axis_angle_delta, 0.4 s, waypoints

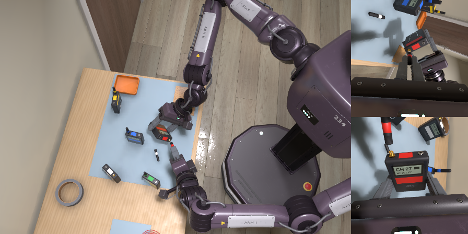R 486 -343 107, 70 -10 -71, 61 -44 66, 65. L 495 -231 149, -27 -85 -46, 4 -49 87, 8. Camera 686 40 1302, -22 -30 -93, -81 58 0

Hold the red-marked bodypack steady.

right position: 0.0 0.1 0.1; rotation: 0.95 -0.20 -0.26 0.3; gripper: 5.5
left position: 0.0 -0.9 -0.6; gripper: 0.0
